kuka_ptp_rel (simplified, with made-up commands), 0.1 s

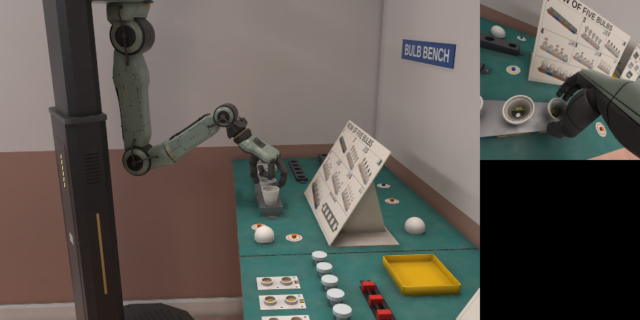R joints 42 -6 130 -2 -86 18, 416 -273 81, 14 8 -99, 54 -84 0, 67, tips 19 13 149, 31 99 150, 8 99 150, -13 48 80. Torso joints 640. Base. Camera -460 -1529 593, 50 82 -28, 85 -53 -2

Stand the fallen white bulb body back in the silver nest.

PTP_REL {A1 0.33, A2 0.63, A3 -0.24, A4 1.10, A5 -0.80, A6 -4.14}
GRIP(67.5)
